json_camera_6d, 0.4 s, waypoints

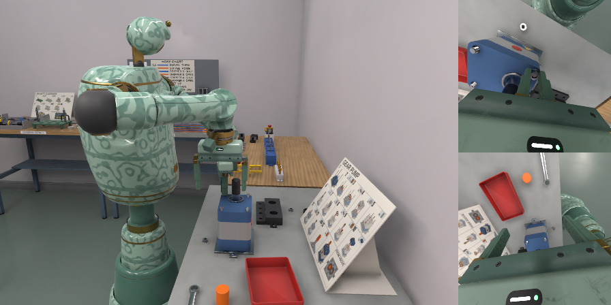R -22 87 866, 0 96 28, -100 -2 7, 110. L -17 135 1150, 0 96 29, -13 -28 95, 16. Base. Camera 621, 0 -96 -28
{"right": {"position": [-0.022, 0.087, 0.866], "rotation": [-0.068, 0.282, -0.957, -0.998, -0.017, 0.066], "gripper": 0.110}, "left": {"position": [-0.017, 0.135, 1.150], "rotation": [-0.992, 0.035, -0.122, -0.126, -0.284, 0.950], "gripper": 0.016}, "base": [0.000, 0.000, 0.000]}

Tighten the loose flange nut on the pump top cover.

{"right": {"position": [-0.022, 0.087, 0.866], "rotation": [-0.068, 0.281, -0.957, -0.998, -0.017, 0.066], "gripper": 0.110}, "left": {"position": [-0.015, 0.135, 1.151], "rotation": [-0.738, -0.191, 0.647, 0.675, -0.210, 0.708], "gripper": 0.000}, "base": [0.000, 0.000, 0.000]}
